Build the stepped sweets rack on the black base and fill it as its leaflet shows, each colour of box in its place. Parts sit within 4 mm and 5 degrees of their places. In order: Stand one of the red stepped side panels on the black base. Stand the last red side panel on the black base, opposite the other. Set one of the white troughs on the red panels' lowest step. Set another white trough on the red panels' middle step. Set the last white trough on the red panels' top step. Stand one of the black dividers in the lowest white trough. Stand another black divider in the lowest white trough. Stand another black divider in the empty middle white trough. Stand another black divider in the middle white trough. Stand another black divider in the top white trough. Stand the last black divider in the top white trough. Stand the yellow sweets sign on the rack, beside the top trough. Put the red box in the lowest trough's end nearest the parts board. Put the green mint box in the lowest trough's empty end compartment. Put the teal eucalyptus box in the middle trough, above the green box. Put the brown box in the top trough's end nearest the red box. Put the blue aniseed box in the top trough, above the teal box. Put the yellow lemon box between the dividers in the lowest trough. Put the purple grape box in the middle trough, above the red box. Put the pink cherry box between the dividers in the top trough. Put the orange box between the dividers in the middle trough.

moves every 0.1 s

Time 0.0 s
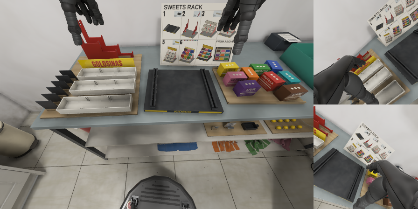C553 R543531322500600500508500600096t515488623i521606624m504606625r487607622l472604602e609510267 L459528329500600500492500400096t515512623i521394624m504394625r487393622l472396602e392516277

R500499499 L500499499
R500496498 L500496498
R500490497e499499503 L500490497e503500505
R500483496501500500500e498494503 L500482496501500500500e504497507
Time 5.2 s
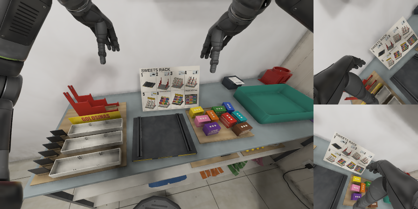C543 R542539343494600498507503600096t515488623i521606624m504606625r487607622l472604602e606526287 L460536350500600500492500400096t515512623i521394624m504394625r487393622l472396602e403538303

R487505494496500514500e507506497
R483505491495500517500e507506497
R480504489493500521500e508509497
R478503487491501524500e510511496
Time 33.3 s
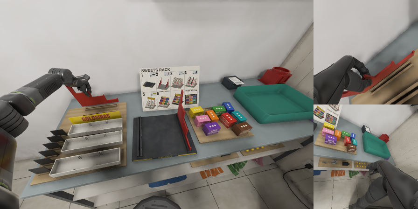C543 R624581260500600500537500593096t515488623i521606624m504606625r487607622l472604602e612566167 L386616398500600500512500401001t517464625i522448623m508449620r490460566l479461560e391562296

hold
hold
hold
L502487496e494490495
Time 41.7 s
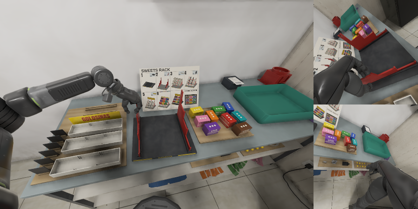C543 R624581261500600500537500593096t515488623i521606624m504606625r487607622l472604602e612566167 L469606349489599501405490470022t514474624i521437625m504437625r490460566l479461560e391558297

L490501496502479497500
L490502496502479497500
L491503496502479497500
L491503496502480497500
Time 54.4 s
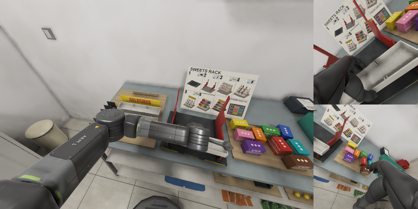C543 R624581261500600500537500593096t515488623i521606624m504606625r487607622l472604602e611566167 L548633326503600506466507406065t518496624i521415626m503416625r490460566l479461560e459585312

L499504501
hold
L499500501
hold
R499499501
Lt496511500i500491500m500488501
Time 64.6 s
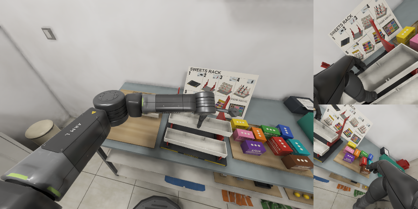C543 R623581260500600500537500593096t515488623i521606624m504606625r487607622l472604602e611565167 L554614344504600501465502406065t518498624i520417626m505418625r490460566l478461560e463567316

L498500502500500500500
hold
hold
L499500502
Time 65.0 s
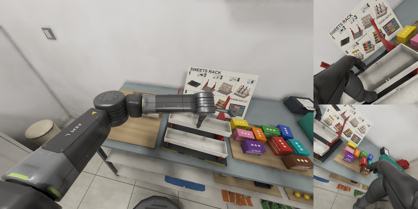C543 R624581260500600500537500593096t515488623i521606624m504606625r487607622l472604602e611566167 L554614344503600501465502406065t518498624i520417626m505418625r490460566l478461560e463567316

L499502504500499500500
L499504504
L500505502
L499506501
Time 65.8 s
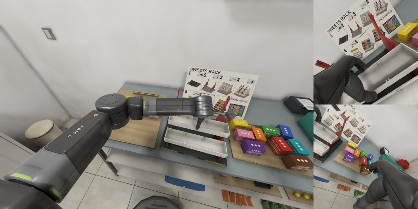C543 R624581260500600500537500593096t515488623i521606624m504606625r487607622l472604602e611565167 L554619345503600501466502406065t518498624i520417626m505418625r490460566l478461560e464570315

hold
hold
Lt496506501i500491500m500489501
Lt497501502i499488499m501488501
Lt497499502i499488499m501488501
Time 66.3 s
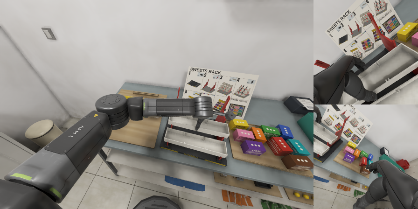C543 R624581260500600500537500593096t515488623i521606624m504606625r487607622l472604602e611566167 L554619345503600501466502406075t515500626i520410626m505411626r490460566l478461560e464570315

L499501501t498509498i500492499m500491499
Lt498509498i501498500m499497499
Lt498509497i501501500m499500499
Lt499502499
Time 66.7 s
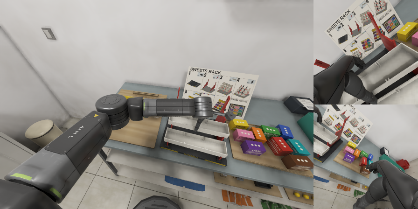C543 R624581260500600500537500593096t515488623i521606624m504606625r487607622l472604602e611566167 L554620345503600501466502406089t513508624i520404625m505404626r490460566l478461560e464570315

hold
Lm499501500
Lt500499501
hold
Li501500500
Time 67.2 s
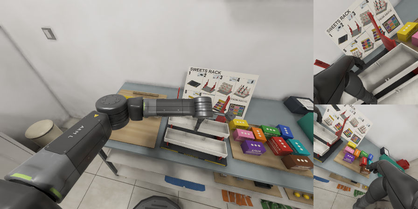C543 R624581260500600500537500593096t515488623i521606624m504606625r487607622l472604602e611566167 L554620345503600501466502406088t513508624i520405625m504405625r490460566l478461560e464570315

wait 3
L499499500
hold
hold
L498499501
hold
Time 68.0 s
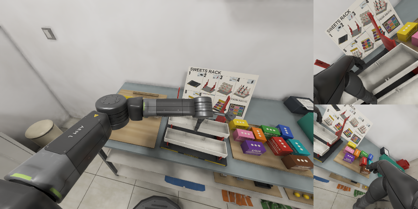C543 R624581260500600500537500593096t515488623i521606624m504606625r487607622l472604602e611566167 L554619345503600501466502406087t513507624i521406625m504405625r490460566l478461560e464570315

L499499501
L499493501t502496500i502500500m503500500
L499482501
L497468502t502496500i502500500m502500500
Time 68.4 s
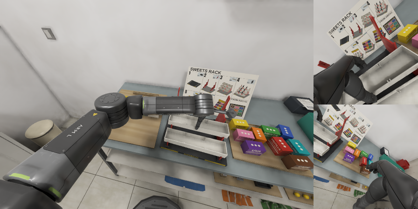C543 R624581260500600500537500593096t515488623i521606624m504606625r487607622l472604602e611565167 L554615345503600501466502406083t514503625i523406625m506405625r490460566l478461560e463569315

L492456503t501500500i501501500m500501500e496474504
L480458507t501494501i500504501m500504500r500500499l500500499e484469507
L463473513500499500500t500498500i500500501m500501500r500499500l501500500e468480507
L450494518500498500500i500499500m500499500e457495506
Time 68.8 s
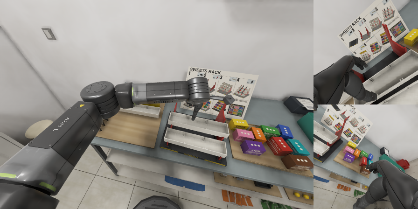C543 R623581261500600500537500593096t515488623i521606624m504606625r487607622l472604602e611566168 L544602349503600502467503406077t515500625i524407626m506408625r490460566l479461559e456560318

L445504521501498500500e451503503
L444511521501498501500e453505501
L446511520501497501500e453507497
L446511519r500501500e455505495
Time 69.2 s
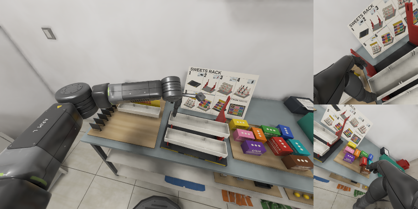C543 R624581260500600500537500593096t515488623i521606624m504606625r487607622l472604602e611566167 L523606356503600504470504405080t515501625i524406625m506406625r490459566l479461560e437561318

L445511519500498500500e454505492
L445512519500498500500e456505490
L444512520501497500500e457505487
L446512520501497500500
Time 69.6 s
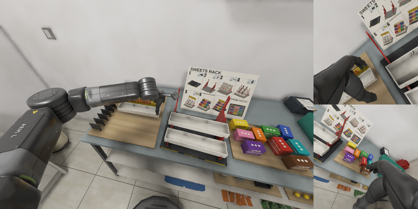C543 R624581260500600500537500593096t515488623i521606624m504606625r487607622l472604602e611566167 L501610363503600505473505404080t515501625i524406625m506406625r490460566l479461560e419564314

L446511520501497500500
L446511519501498501500
L445511520501498501500
L448515519501498500500e471503483
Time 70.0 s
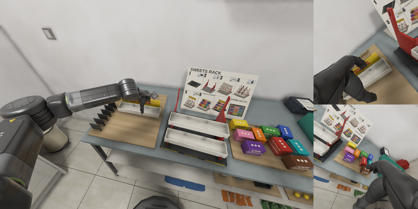C543 R624581260500600500537500593096t515488623i521606624m504606625r487607622l472604602e611566167 L480615371502600506476506403080t515501625i524406625m506406625r490460566l479461560e405566307

L452519518501497500500e475503484
L459528514
L471534510
L483537507
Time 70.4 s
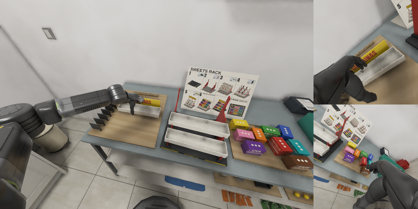C543 R624581260500600500537500593096t515488623i521606624m504606625r487607622l472604602e612566167 L466626375501600507478507403080t515501625i524406625m506406625r490460566l479461560e397569301

L492534504
L497524502
L499512500
hold
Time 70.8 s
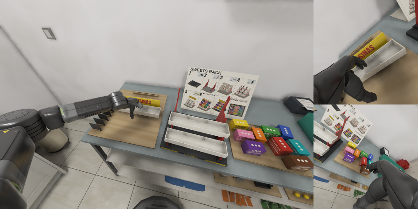C543 R624581260500600500537500593096t515488623i521606624m504606625r487607622l472604602e612566167 L465634376501600507478507403080t515501625i524406625m506406625r490460566l479461560e398573300

hold
L499500501
L499502501
L499509501
L500516501
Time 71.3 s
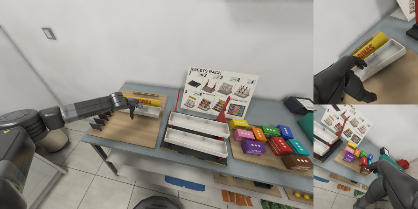C543 R624581260500600500537500593096t515488623i521606624m504606625r487607622l472604602e612566167 L465635376501600507478507403080t515501625i524406625m506406625r490460566l479461560e398574300

L499518499
L499515497e500504499
L498510493
L497503492
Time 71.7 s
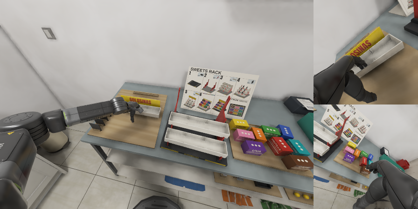C543 R624581260500600500537500593096t515488623i521606624m504606625r487607622l472604602e612566167 L465641374501600507478507403080t515501625i524406625m506406625r490460566l479461560e398576299

L497495493
L498489497
L501484508
L505483520
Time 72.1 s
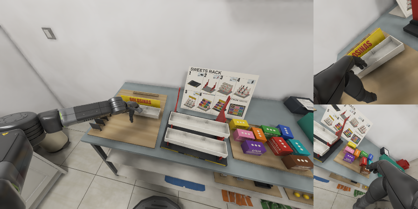C543 R624581260500600500537500593096t515488623i521606624m504606625r487607622l472604602e612566167 L464638373501600507479507403080t515501625i524406625m506406625r490460566l479461560e397574299

L508488531
L508494536
L507498533
L505498527e520497512
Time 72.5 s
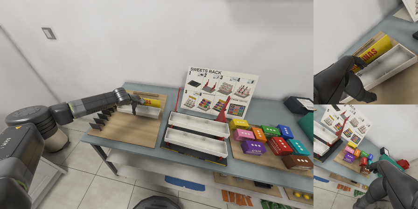C543 R624581260500600500537500593096t515488623i521606624m504606625r487607622l472604602e612566167 L467635385501600506478506403080t515501625i524406625m506406625r490460566l479461560e404573304

L503499516e512497507
L501499507
hold
hold
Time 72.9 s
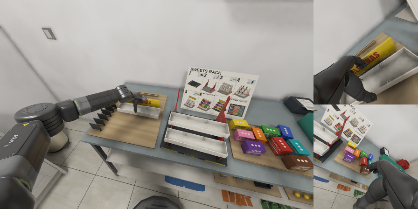C543 R624581260500600500537500593096t515488623i521606624m504606625r487607622l472604602e612566167 L468635390501600507478507403080t515501625i524406625m506406625r490460566l479461560e408573307

L499500500
hold
hold
L499501500
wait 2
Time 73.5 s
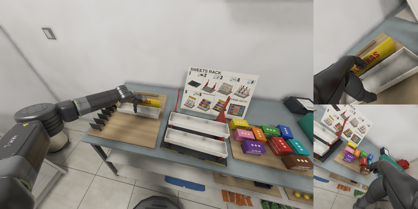C543 R624581260500600500537500593096t515488623i521606624m504606625r487607622l472604602e612566167 L468635389501600507478507403080t515501625i524406625m506406625r490460566l479461560e408573306

hold
L499508501
L499515502500501499500
L500520501
L499517501
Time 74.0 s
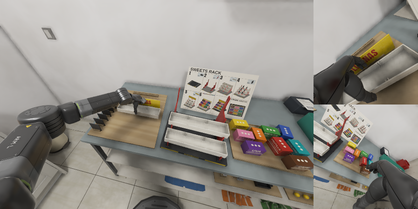C543 R624581260500600500537500593096t515488623i521606624m504606625r487607622l472604602e612566167 L468640390502600507478507403080t515501625i524406625m506406625r490460566l479461560e408576306

L499512501
L499505501
hold
hold
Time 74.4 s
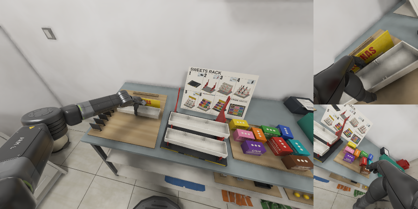C543 R624581260500600500537500593096t515488623i521606624m504606625r487607622l472604602e612566167 L468643390502600507478507403080t515501625i524406625m506406625r490460566l479461560e409577306

hold
hold
L500499501
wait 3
Lt501493500i497507500m498508500
Lt502486500i497512501m498511500
Lt502488500i498511500m498511500
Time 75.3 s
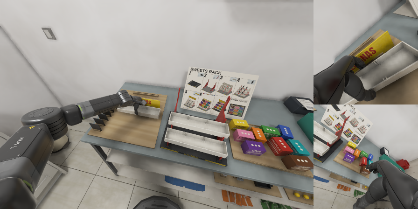C543 R624581260500600500537500593096t515488623i521606624m504606625r487607622l472604602e612566167 L468643390502600507478507403067t516494625i521413626m505412626r490460566l479461560e409577306

Lt502490500i500509500m499510500
Lt502485499i500510500m499511499
Lm499512498
Li500508500m500512498
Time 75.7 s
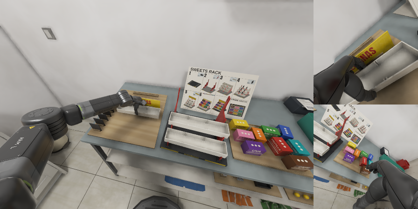C543 R624581260500600500537500593096t515488623i521606624m504606625r487607622l472604602e612566167 L468643390502600507477507403065t517496624i521415626m503416626r490460566l479461560e409577306

hold
Li500507500m501512498
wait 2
L499491500
L499482500
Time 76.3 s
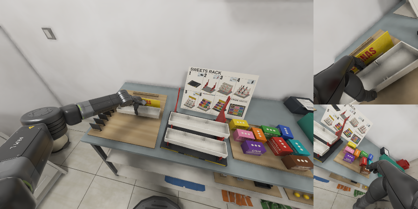C543 R624581260500600500537500593096t515488623i521606624m504606625r487607622l472604602e612566167 L468641390502600507478507403065t518496624i521416626m504417626r490460566l479461560e409577306

L499475501
L499477500
L499486500
hold
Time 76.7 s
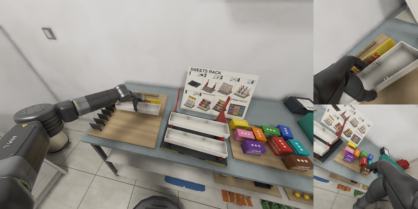C543 R624581260500600500537500593096t515488623i521606624m504606625r487607622l472604602e612566167 L468634390502600507478507403065t518496624i521416626m504417626r490460566l479461560e407573306

hold
hold
L498487497e495491500
L497474492e489483498
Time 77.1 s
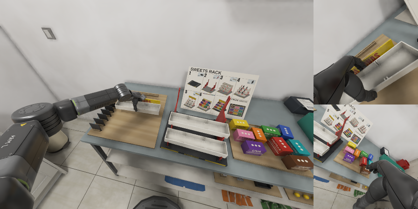C543 R624581260500600500537500593096t515488623i521606624m504606625r487607622l472604602e612565167 L468631389502600507478507403065t518496624i521416626m504417626r490460566l479461560e407572306

L495458487
L495450482
L498444480
L504445479
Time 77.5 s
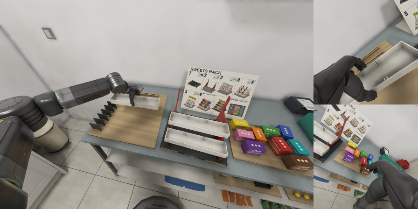C543 R624581260500600500537500593096t515488623i521606624m504606625r487607622l472604602e612566167 L467612382502600507478508403065t518496624i521416626m504417626r490460566l479461560e400564304

L518453478
L532462477499501500500e509481507
L546475478499502500500e521486514
L552487481499502500500e530491518
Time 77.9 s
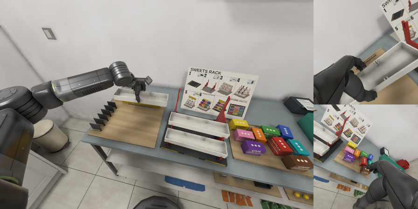C543 R624581260500600500537500593096t515488623i521606624m504606625r487607622l472604602e612566167 L480599373503600507476507403065t518496624i521416626m504417626r490460566l479461560e403557306

L557495482499502500500e535497519
L557495483500502500500e539497518
L557496483500502500500e542497517
L556496483500502500500e544497515
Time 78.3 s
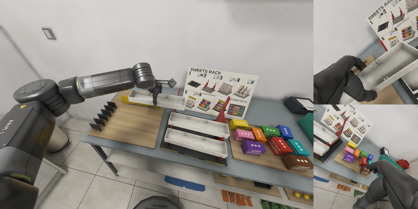C543 R624581260500600500537500593096t515488623i521606624m504606625r487607622l472604602e611565167 L503597366503600507474507404065t518496624i521416626m504417626r490460566l479461560e417556313

L556497483500502500500e546498513
L556496483500502499500e547498510
L556496483500502499500e550497508
L556496482500502499500e551496505
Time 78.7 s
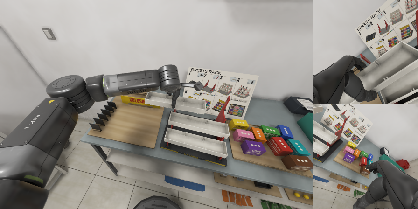C543 R624581260500600500537500593096t515488623i521606624m504606625r487607622l472604602e611565167 L526596360503600506471507404065t518496624i521416626m504417626r490460566l479461560e436554318

L555496483500502500500e553496502
L556495483500502500500e553496498
L556498485500502499500e555498495
L552501490500502499500e552500492
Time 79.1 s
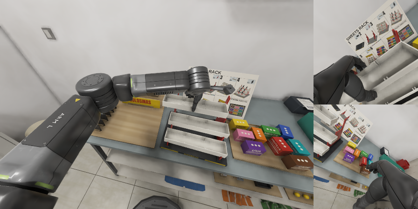C543 R624581260500600500537500593096t515488623i521606624m504606625r487607622l472604602e611565167 L548595354503600506469507405065t518496624i521416626m504417626r490460566l479461560e456553318

L540509505e542505491
L528517519e534510491
L515520527e525511493
L508517524
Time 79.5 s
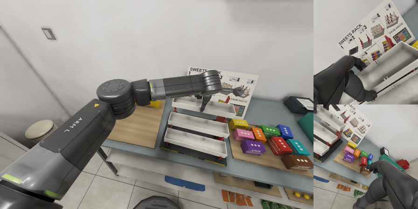C543 R623581260500600500537500593096t515488623i521606624m504606625r487607622l472604602e611565167 L559602360503600506468506405065t518496624i521416626m504417626r490460566l479461560e470556315

L502509515
hold
hold
L498499501
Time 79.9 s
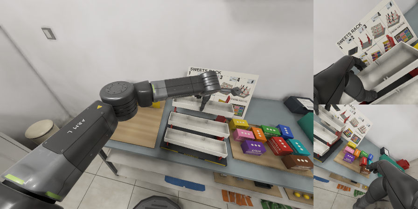C543 R623581260500600500537500593096t515488623i521606624m504606625r487607622l472604602e611565167 L559603363504600506468507406065t518496624i521416626m504417626r490460566l479461560e472557314

hold
hold
L498501502
L498502503
L498503503
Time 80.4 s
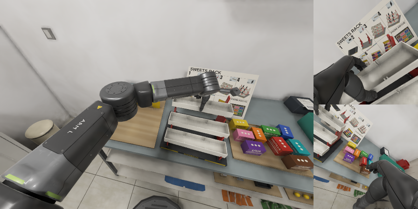C543 R624581260500600500537500593096t515488623i521606624m504606625r487607622l472604602e611565167 L559604363504600506468507406065t518496624i521416626m504417626r490460566l479461560e472558314

L499503503
L499504502
L499506501
L499507500
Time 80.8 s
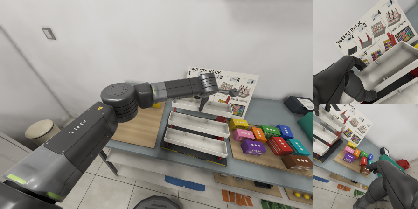C543 R624581260500600500537500593096t515488623i521606624m504606625r487607622l472604602e611565167 L559606364504600506468507406065t518496624i521416626m504417626r490460566l479461560e472559314

L499508500
L499507500
L499505500
L498502500
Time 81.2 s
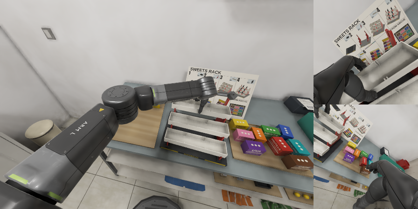C543 R623581260500600500537500593096t515488623i521606624m504606625r487607622l472604602e611565167 L559609364504600506468507406065t518496624i521416626m504417626r490460566l479461560e472561314

hold
hold
L499500500
Lt497506500i500493500m500492500
Lt496510500i500490499m500488500
